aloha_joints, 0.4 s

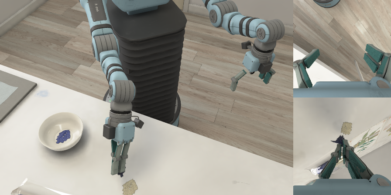R joints 61 5 43 -15 -70 68, 670 -321 825, 53 -30 -79, 82 40 40, 3. L joints 69 0 46 0 -115 0, 552 212 861, 0 0 -100, 0 100 0, 120. Torso joints 225. Camera 1046 -372 1571, -61 24 -76, 36 93 0
[1.205, 0.000, 0.803, 0.000, -2.008, 0.000, 1.00, 1.067, 0.080, 0.743, -0.254, -1.219, 1.190, 0.02, 0.225]

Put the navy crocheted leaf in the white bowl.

[1.204, -0.001, 0.807, -0.001, -2.011, 0.000, 1.00, 0.929, 0.129, 1.082, -0.204, -1.414, 1.106, 0.04, 0.225]
